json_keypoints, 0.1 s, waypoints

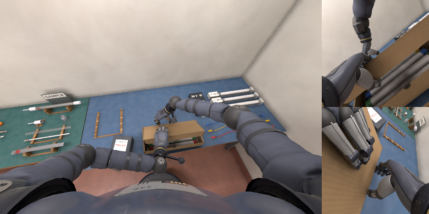R 498 -23 846, -2 -23 -97, -2 97 -23, 59, tips 15 9 124, 22 84 125, 4 84 125, -13 85 122, -27 87 109. L 385 -25 888, 45 -7 -89, -89 4 -46, 51, tips 15 -22 124, 21 -89 125, 4 -87 125, -12 -84 121, -28 -86 109. Base. Head 0 56. Camera 120 0 1593, 57 0 -82, 0 -100 0
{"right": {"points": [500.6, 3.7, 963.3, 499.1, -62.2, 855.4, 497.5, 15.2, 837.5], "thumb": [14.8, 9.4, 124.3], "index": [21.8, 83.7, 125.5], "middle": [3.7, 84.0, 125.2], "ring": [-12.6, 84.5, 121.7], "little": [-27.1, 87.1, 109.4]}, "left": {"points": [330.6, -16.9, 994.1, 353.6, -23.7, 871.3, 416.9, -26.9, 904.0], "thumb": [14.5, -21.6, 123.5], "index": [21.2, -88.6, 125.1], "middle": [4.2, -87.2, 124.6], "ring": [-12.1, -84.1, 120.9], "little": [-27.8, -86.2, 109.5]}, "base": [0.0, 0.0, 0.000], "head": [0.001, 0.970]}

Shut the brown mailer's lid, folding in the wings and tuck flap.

{"right": {"points": [498.9, 2.9, 961.2, 496.7, -61.2, 852.6, 494.9, 14.4, 835.7], "thumb": [19.2, 11.3, 124.7], "index": [22.5, 83.3, 125.0], "middle": [3.8, 83.7, 125.3], "ring": [-12.5, 84.5, 121.7], "little": [-27.0, 86.3, 109.4]}, "left": {"points": [327.0, -18.3, 983.9, 368.1, -23.1, 868.9, 408.3, -25.2, 892.8], "thumb": [17.9, -39.3, 119.9], "index": [20.2, -64.4, 123.0], "middle": [4.2, -74.1, 123.6], "ring": [-12.1, -74.7, 120.9], "little": [-27.8, -81.9, 109.5]}, "base": [-0.2, 0.0, 0.000], "head": [0.001, 0.968]}
